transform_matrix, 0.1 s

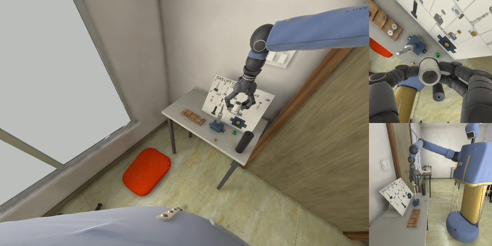R 765 -110 232, 0 -1 -100, 28 -96 1, 34, tips 0 -33 159, 15 24 160, -15 23 160. Base. Camera 132 19 717, 64 20 -74, 30 -95 0
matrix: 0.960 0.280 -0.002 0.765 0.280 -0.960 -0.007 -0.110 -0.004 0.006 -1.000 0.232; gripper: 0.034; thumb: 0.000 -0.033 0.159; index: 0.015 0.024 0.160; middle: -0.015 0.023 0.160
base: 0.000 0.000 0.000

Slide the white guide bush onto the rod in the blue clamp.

matrix: 0.950 0.313 -0.003 0.777 0.313 -0.950 -0.005 -0.073 -0.005 0.004 -1.000 0.259; gripper: 0.019; thumb: 0.000 -0.024 0.156; index: 0.015 0.016 0.156; middle: -0.015 0.016 0.157
